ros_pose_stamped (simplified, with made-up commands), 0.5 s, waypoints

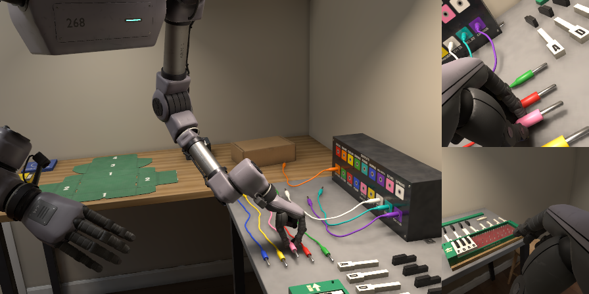R 257 -130 252, 10 66 -75, 97 8 21, 96, tips 15 -12 123, 26 105 124, 5 106 125, -16 106 122, -40 102 103. L 245 363 32, 9 -3 -100, -49 -87 -2, 6, tips 14 -34 125, 21 -56 126, 5 -54 125, -12 -41 56, -27 -38 53. Base. Camera 877 -357 596, -75 59 -29, 63 77 -6
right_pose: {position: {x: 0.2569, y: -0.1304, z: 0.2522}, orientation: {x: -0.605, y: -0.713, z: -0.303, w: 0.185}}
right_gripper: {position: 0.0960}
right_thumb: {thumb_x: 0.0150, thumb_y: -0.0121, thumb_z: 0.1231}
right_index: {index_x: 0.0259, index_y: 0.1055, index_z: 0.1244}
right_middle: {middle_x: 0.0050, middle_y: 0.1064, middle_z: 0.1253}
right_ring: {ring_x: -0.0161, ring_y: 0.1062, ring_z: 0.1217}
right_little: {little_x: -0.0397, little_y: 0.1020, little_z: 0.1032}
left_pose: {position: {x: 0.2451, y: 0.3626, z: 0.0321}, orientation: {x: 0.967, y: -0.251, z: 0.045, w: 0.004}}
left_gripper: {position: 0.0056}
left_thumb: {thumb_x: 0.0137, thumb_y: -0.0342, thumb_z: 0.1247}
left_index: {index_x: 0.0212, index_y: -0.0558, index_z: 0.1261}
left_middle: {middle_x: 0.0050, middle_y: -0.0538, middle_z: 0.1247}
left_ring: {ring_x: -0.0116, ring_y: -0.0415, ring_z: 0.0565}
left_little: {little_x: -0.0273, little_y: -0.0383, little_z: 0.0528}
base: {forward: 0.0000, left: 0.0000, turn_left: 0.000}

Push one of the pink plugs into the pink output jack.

right_pose: {position: {x: 0.2571, y: -0.1305, z: 0.2521}, orientation: {x: -0.605, y: -0.713, z: -0.303, w: 0.185}}
right_thumb: {thumb_x: 0.0150, thumb_y: -0.0120, thumb_z: 0.1231}
right_index: {index_x: 0.0259, index_y: 0.1054, index_z: 0.1244}
right_middle: {middle_x: 0.0050, middle_y: 0.1063, middle_z: 0.1253}
right_ring: {ring_x: -0.0161, ring_y: 0.1062, ring_z: 0.1218}
left_pose: {position: {x: 0.2521, y: 0.3922, z: 0.1191}, orientation: {x: 0.998, y: -0.049, z: 0.047, w: -0.005}}
left_gripper: {position: 0.0004}
left_thumb: {thumb_x: 0.0198, thumb_y: -0.0720, thumb_z: 0.1066}
left_index: {index_x: 0.0192, index_y: -0.0346, index_z: 0.1168}
left_middle: {middle_x: 0.0050, middle_y: -0.0386, middle_z: 0.1159}
left_ring: {ring_x: -0.0116, ring_y: -0.0424, ring_z: 0.0558}
left_little: {little_x: -0.0273, little_y: -0.0392, little_z: 0.0510}
